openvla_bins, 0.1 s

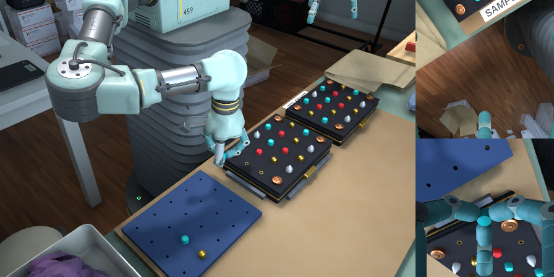R 36 47 819, -1 76 64, 23 -63 74, 13, tips 0 -15 132, 12 7 132, -13 7 132. L 352 -380 1006, -1 76 65, -70 46 -55, 142, tips 0 82 147, 71 -41 147, -71 -41 147. Base. Camera 661, 1 -76 -64

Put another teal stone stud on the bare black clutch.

136 122 136 128 128 128 0 128 128 128 128 128 128 128 128 128 128 128 128 128 128 128 255 128 128 128 128 128 128 128 128 128 128 128 128
